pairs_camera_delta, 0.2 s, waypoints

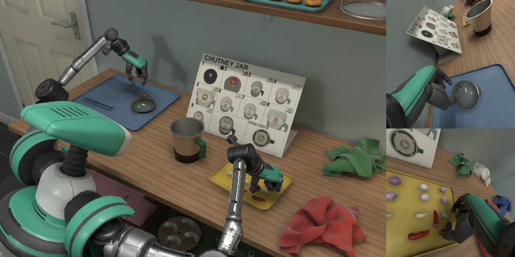R 230 198 1182, 1 81 59, 94 -21 28, 16, tips 17 25 107, 17 67 108, 7 43 74, -10 40 66, -21 39 59. L -232 -194 1554, -1 82 58, -98 -14 17, 16, tips 15 -25 124, 15 -68 125, 6 -44 74, -10 -40 66, -21 -39 60. Base. Camera 878, 0 -81 -58

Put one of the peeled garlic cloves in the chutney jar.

R: position x=+0 y=-1 z=+0 rotation rx=+0.0 ry=+0.0 rz=-0.1 grip=-4 thumb thumb_x=+0 thumb_y=+2 thumb_z=-1 index index_x=+1 index_y=-2 index_z=+0 ring ring_x=+0 ring_y=+0 ring_z=-2 little little_x=+0 little_y=+0 little_z=+0 | L: position x=+0 y=+0 z=+0 grip=-1 thumb thumb_x=+0 thumb_y=+0 thumb_z=+0 index index_x=+0 index_y=+0 index_z=+0 middle middle_x=+0 middle_y=+0 middle_z=+0 ring ring_x=+0 ring_y=+0 ring_z=+0 little little_x=+0 little_y=+0 little_z=+0 | base forward=+0 left=+0 turn_left=+0.0
